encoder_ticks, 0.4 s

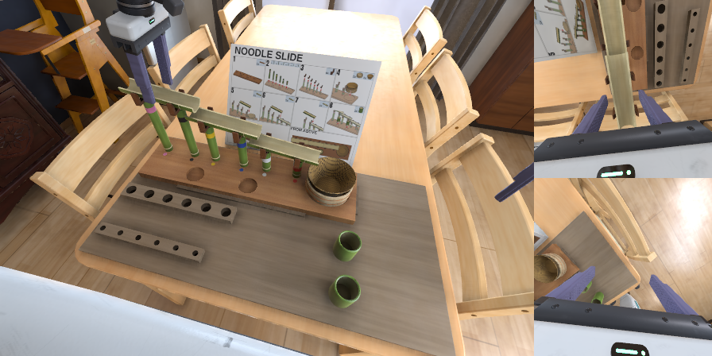R joints 123 71 -112 114 103 -95 88, 389 -343 972, 0 0 -100, -72 -70 0, 128. L joints 109 39 -113 56 100 -91 -76, 589 400 960, 0 14 -99, -100 1 0, 72. Torso joints 317. Base. Head 14 52. Camera 143 18 1279, 60 15 -79, 24 -97 0
3448,2855,779,3350,3225,970,3047,128,3283,2489,764,2689,3186,1014,1186,72,317,0,0,2048,2208,2639

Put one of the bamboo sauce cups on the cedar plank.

3448,2855,779,3350,3225,970,3046,128,3304,2513,798,2869,3196,1019,1494,72,317,0,0,2048,2209,2638
